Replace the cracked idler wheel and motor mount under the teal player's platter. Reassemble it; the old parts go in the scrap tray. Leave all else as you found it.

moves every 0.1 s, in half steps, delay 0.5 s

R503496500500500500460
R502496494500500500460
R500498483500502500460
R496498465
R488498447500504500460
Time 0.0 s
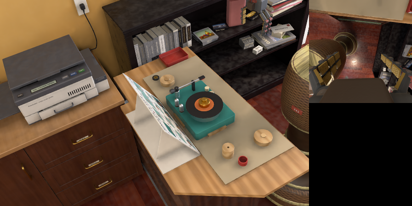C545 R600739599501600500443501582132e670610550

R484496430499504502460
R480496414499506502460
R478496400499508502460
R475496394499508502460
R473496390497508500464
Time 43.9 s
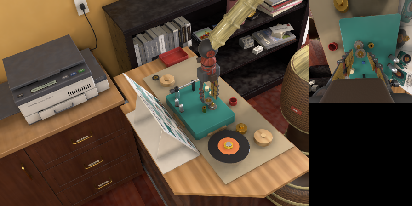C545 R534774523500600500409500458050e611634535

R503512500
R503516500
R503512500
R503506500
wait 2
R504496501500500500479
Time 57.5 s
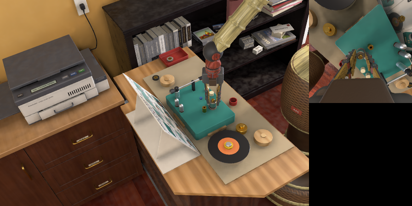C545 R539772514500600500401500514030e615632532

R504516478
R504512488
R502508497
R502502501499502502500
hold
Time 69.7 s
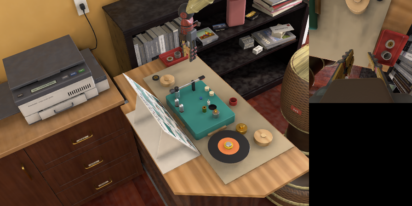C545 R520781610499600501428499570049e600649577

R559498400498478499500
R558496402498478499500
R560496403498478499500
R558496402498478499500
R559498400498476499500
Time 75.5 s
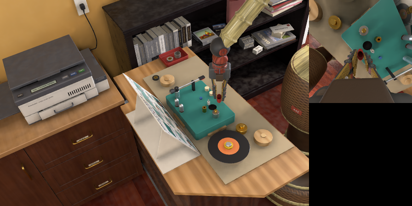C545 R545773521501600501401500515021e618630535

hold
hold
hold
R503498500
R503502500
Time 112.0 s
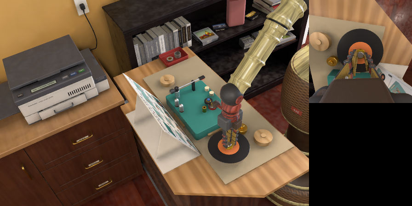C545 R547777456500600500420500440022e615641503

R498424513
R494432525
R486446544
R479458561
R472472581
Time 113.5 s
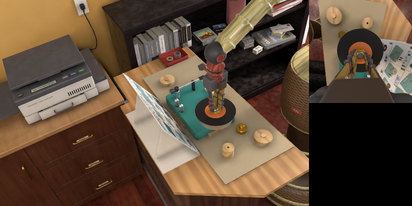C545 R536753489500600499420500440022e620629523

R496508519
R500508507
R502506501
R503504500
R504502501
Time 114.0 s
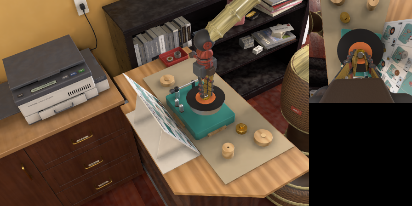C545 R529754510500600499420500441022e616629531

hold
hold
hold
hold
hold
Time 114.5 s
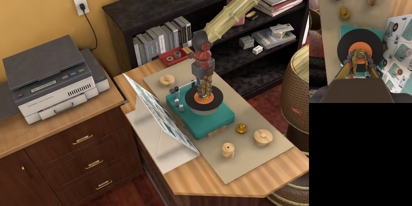C545 R528757512500600500420500441022e615631532

R505494496
hold
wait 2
R503494500
R503498500
R503502500
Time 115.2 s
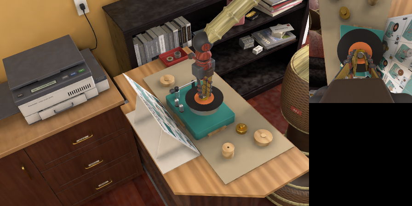C545 R528758512500600500420500441022e615631532

R503504500
R503504500
R503504500
R504506498
R504506498
R503504500
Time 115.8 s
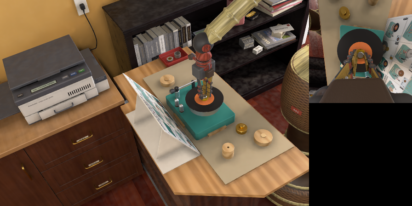C545 R528759512500600500420500441022e614631532

R503504500
R503504500
R503504500
R503504500
R503504500
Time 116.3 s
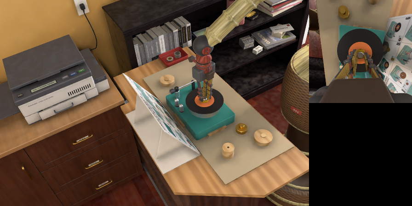C545 R528762512500600500420500441022e613632531

R504506501
R504506501
R503506500
R503506500
R503506500
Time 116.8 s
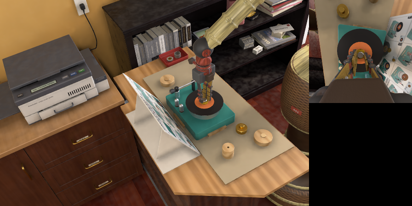C545 R528765512500600500420500441022e612633531

R503506500
R503502500
hold
hold
R504500501500500500510
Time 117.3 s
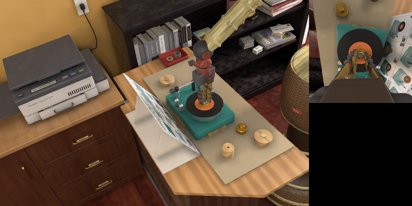C545 R528768512500600500420500441022e611635531

hold
hold
hold
hold
hold
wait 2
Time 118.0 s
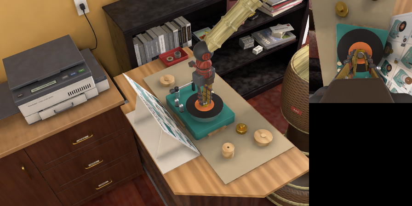C545 R528768512500600500420500441022e610635531

R503496500
R503490500
R503484500
R503476500
R510474497500500500504
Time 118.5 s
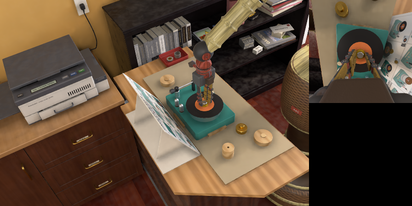C545 R528769512500600500420500441032e610635531

R516476492
R529480484
R544484473
R563492464
R577502454
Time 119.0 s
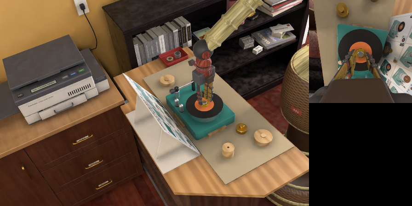C545 R528765512500600500420500441033e612634531

R588516450
R594528444
R594542444
R587550447
R575558458
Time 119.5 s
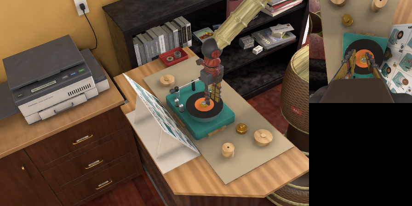C545 R538763506500600500420500441035e618630529

R558556468
R540550479
R524538487
R515526493
R507514497
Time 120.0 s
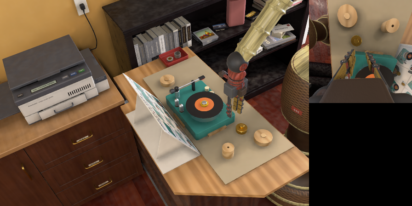C545 R560773492499600501420500441037e627628524

R503508502
hold
hold
hold
hold
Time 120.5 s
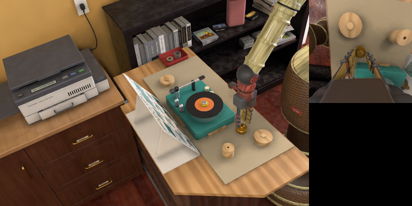C545 R568784488500600500420500441037e626631519

hold
R500498503
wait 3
R500506503
R500516503
R500520503
R500516503
hold
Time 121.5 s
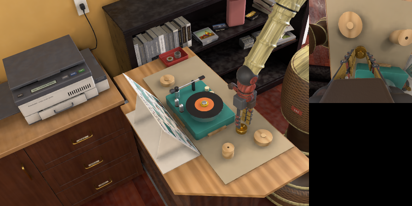C545 R568785488500600500420500441037e625632518

hold
R502496501
R502498501500500500474
hold
hold
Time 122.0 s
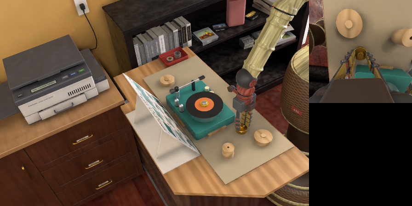C545 R568789488500600500420500441037e622635517

hold
hold
hold
hold
hold
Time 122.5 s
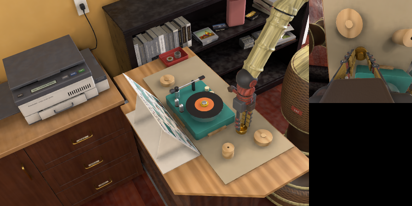C545 R568789488500600500420500441037e622635517

hold
hold
hold
hold
R502488501
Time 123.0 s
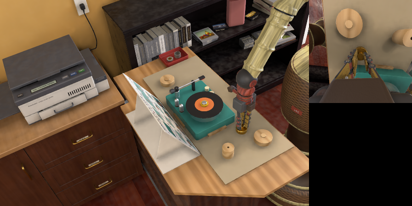C545 R568789488500600500420500441021e622635517

R502478501
R500462503
R499450504
R493434507
R482424512
R462414522
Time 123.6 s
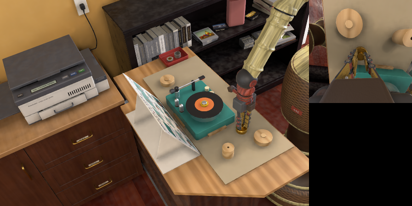C545 R568788488500600500420500441020e623634518

R447414533500500500500
R430418543
R421428552
R410442556
R406456558
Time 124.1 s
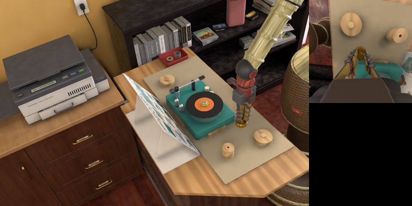C545 R566776489500600500420500440020e629628521

R413476556
R423492548
R440506538
R456512527
R474514519
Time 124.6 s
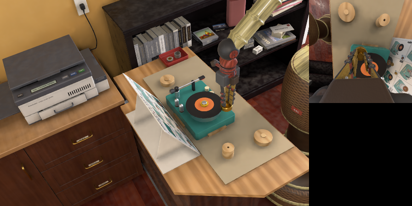C545 R548758499500600500420500440020e627625528

R487512511
R495508504
R500504500
hold
hold
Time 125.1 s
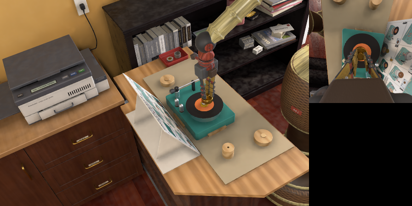C545 R529758511501600500420500440020e615631531

hold
hold
hold
hold
R504494498
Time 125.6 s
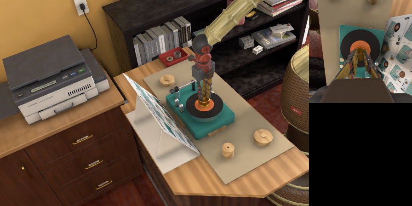C545 R528760512500600500420500440020e613632531

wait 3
R503498500
R506500499
R506504499
R503504500
R503504500
R503504500
R503506500
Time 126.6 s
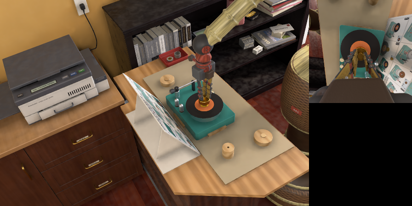C545 R528760512500600500420500440020e613632531

R503506500
R503508500
R506510499
R503508500
hold
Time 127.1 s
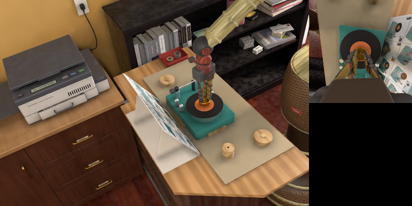C545 R528762511500600500420500440020e613633531

hold
hold
R503500500500498500512
hold
hold
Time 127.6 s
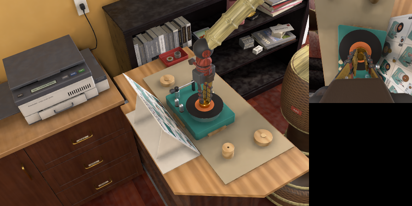C545 R528765511500600500420500440020e612634531

hold
hold
hold
R504490501
R504482501
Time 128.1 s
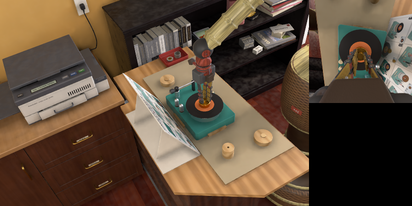C545 R528765511500600500420500440021e611634531

R502466501
R502452501
R507434500502500501538
R518422503
R535414506
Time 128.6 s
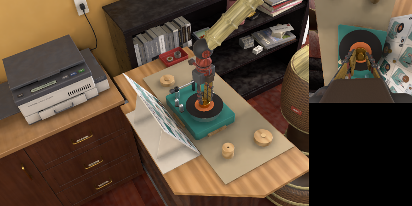C545 R528765511500600500420500440032e612633531

R553416511
R566428515
R570442516
R566460515
R555474512
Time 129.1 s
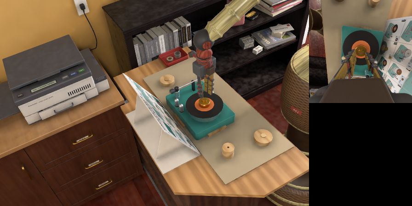C545 R529753512500600500420500440033e618628532

R542488510
R528494505
R516496504
hold
hold
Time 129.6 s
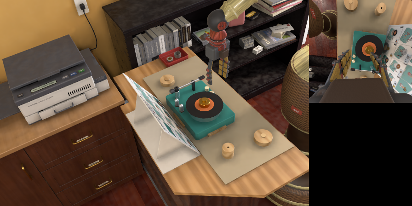C545 R545736516499600500420499440070e638617537

R504498501
hold
hold
hold
hold
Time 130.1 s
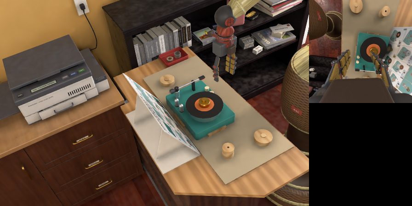C545 R550735517500600500420500440070e641616537

hold
hold
hold
hold
hold
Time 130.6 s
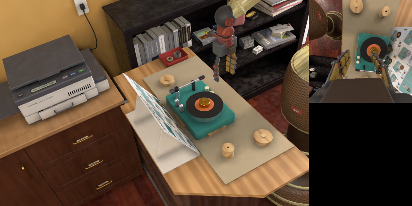C545 R550735517500600500420500440070e641616537

hold
hold
hold
hold
hold
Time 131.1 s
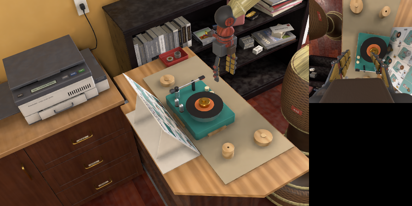C545 R550735517500600500420500440070e641616537

done
